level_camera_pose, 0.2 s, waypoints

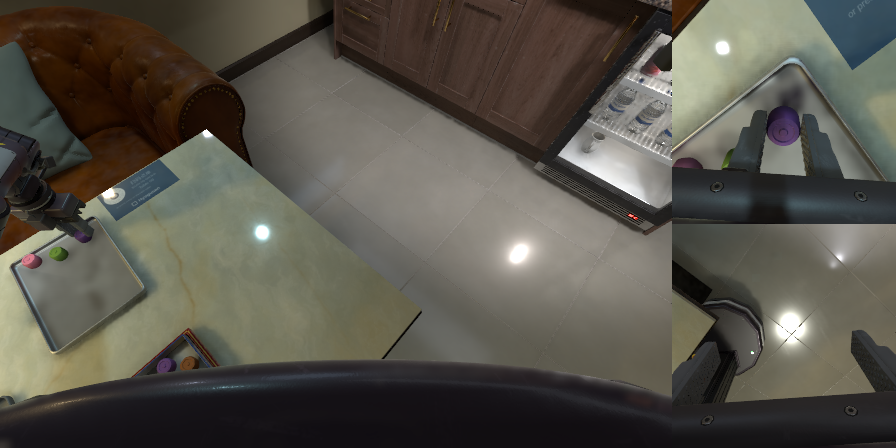R 428 210 343, 0 100 1, 100 0 3, 110. L -604 664 380, 0 100 0, 100 0 3, 28. Base. Camera 695, 0 86 52, 100 0 0
R607553336500600501600500503110 L349666345500600500600500503028 B500500500

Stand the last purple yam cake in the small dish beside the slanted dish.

L349661344500600500600500503028
